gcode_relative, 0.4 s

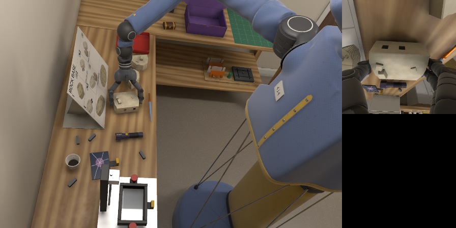R 636 -405 43, -8 43 -90, -98 -18 1, 121, tips 0 -73 177, 15 70 178, -15 71 178. Base. Camera 722 578 1290, -20 -58 -79, -98 9 18

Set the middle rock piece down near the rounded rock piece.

G91 G1 X-0.7 Y-0.6 Z-9.4 A0.0 B-0.2 C0.1 S106.2
